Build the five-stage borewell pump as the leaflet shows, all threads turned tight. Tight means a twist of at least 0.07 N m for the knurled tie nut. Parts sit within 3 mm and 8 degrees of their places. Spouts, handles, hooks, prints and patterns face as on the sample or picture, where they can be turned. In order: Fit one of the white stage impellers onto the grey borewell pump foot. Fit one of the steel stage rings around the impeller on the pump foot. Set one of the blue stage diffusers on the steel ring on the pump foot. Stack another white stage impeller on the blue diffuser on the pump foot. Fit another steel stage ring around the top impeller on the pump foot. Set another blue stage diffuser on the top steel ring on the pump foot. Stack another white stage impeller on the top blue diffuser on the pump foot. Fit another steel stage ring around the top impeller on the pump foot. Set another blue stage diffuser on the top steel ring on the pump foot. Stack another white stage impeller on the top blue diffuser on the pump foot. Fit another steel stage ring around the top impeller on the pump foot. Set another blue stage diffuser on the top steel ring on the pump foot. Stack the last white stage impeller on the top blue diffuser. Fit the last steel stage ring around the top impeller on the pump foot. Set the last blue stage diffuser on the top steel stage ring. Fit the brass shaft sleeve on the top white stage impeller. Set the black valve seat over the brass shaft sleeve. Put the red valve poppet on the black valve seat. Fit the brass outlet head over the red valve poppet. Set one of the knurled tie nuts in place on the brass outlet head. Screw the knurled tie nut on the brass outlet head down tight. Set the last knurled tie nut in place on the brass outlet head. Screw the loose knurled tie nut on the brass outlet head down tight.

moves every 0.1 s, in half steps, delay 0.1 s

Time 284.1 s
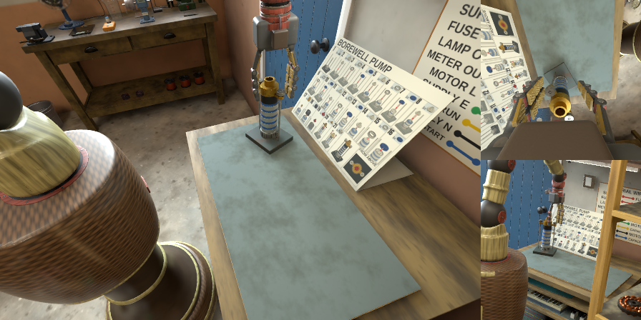C546 R515582393500600500402500483076e434453359

R513496518
R506496527
R499498520
hold
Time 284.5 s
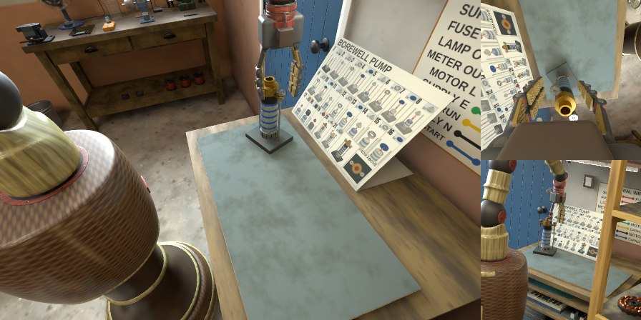C546 R518582395500600500402500483076e436455361

hold
R498496498
hold
hold
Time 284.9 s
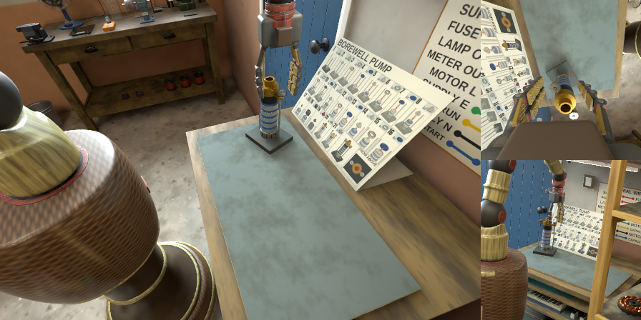C546 R518582396500600500401500483076e436455361

hold
hold
hold
R504496501500484500460
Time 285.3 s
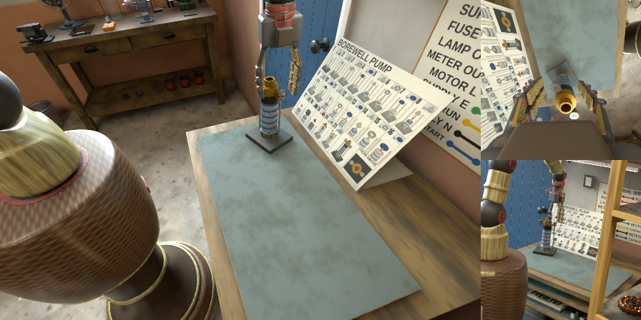C546 R518582396500600500401500483076e436455361

R513496504500470500460
R515496508500464500460
R511498508500464500500
R507496509500464498500
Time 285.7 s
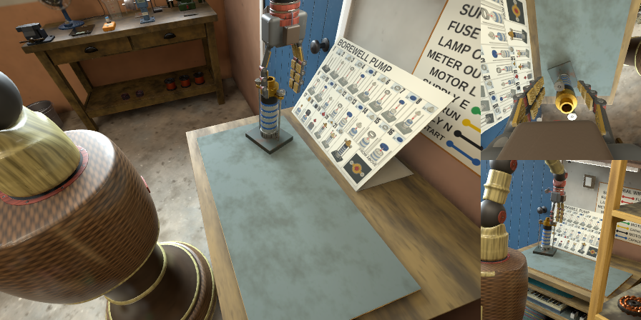C546 R521582397500600500407500463074e438456362

R501496506500466498460
R498496502500478500460
R498496500500492500461
hold
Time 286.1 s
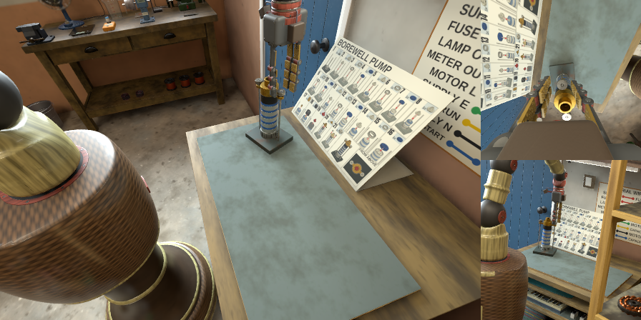C546 R521582398500600500416500445041e438457363

hold
hold
hold
R503496504502514498500
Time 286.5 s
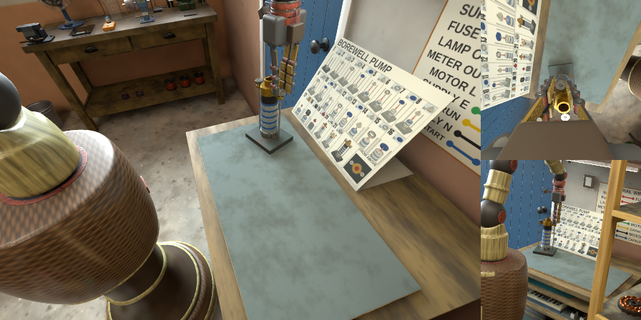C546 R521582398499600499416499445022e438457363

R503496504502528498500
R503496504502536500504
R503496504502538500500
R501496506502528498500
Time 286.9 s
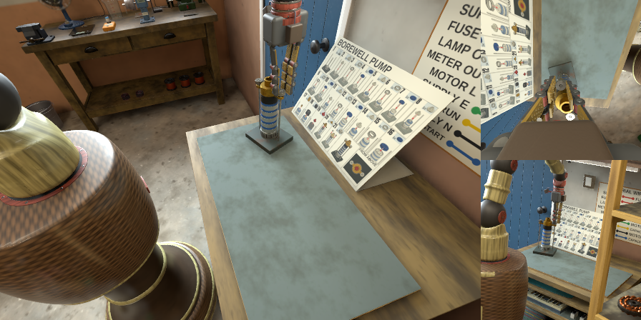C546 R521582398499600499409499458022e439457363

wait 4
R503496504502504498517
hold
hold
hold
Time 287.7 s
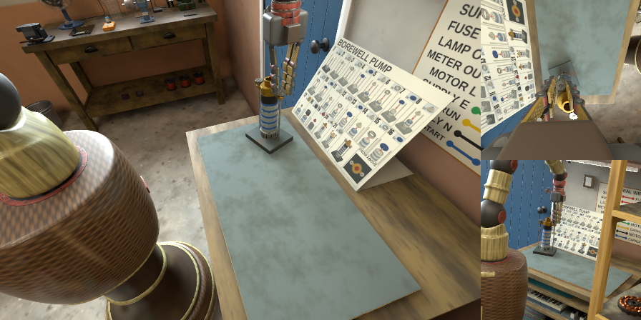C546 R521582398499600499405499468022e439457363

hold
hold
R496496501
hold
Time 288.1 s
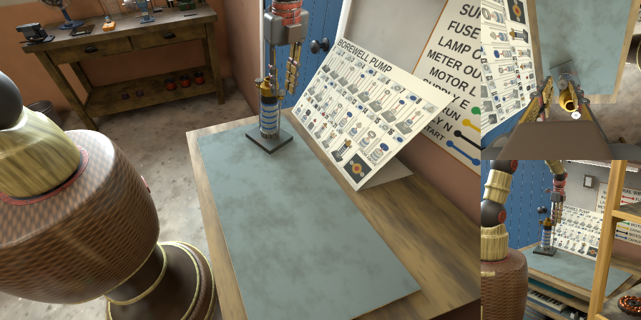C546 R522582399500600500405500469039e439457363

R495488497
R498476498
R498458498
R498440498
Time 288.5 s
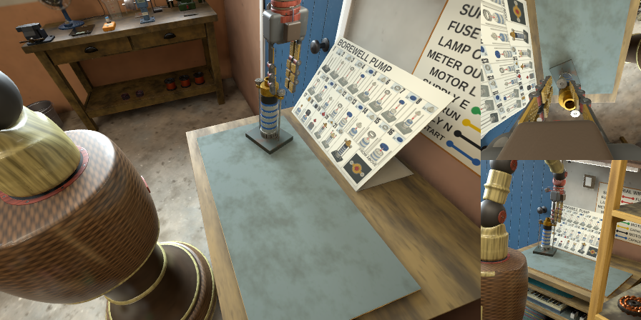C546 R521580399500600500405500469039e438456363

R489436496
R473444492
R449454483
R424458475
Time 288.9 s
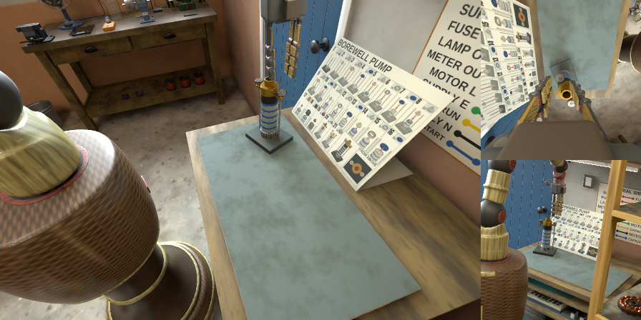C546 R520570398500600500405500469039e432451360

R409466471
R409472471
R426482476
R449488483
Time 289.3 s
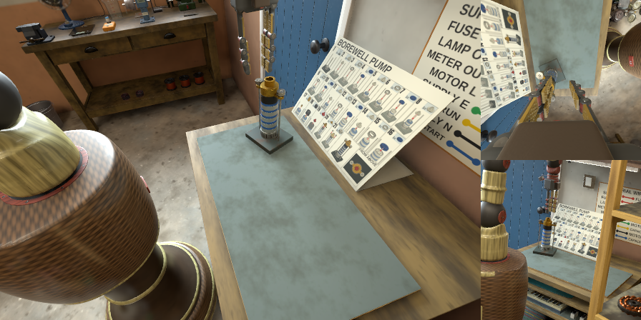C546 R504562393501600500405501469039e416443354

R472494490
hold
hold
hold
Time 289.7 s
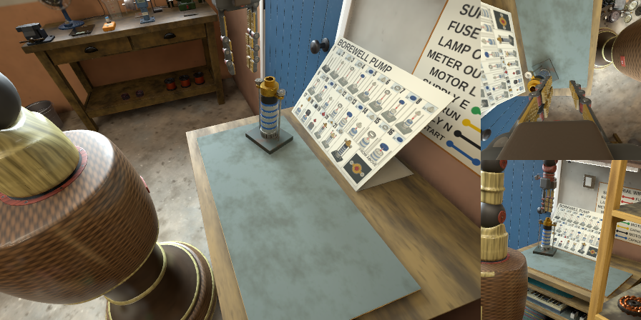C546 R495560390501600500405501469039e410441352

hold
hold
hold
R497496496
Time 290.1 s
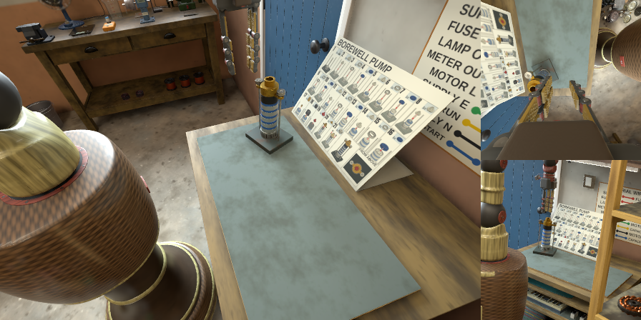C546 R495560390500600500405500469039e410441352

hold
R497496496
hold
hold
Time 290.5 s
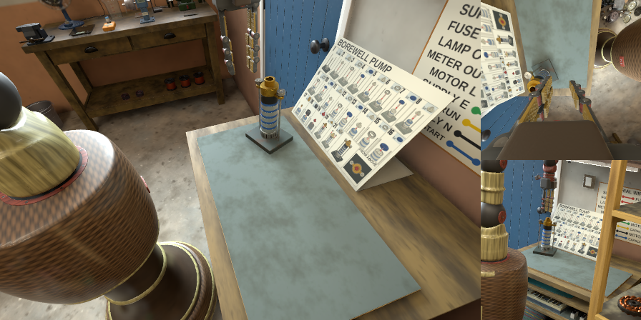C546 R495560390500600500405500469039e410441352

hold
hold
hold
hold
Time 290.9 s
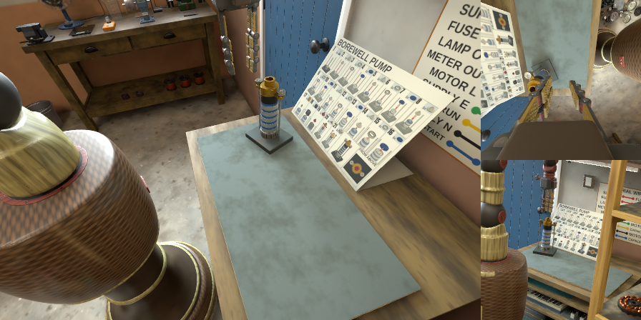C546 R495560390500600500405500469039e410441352

done
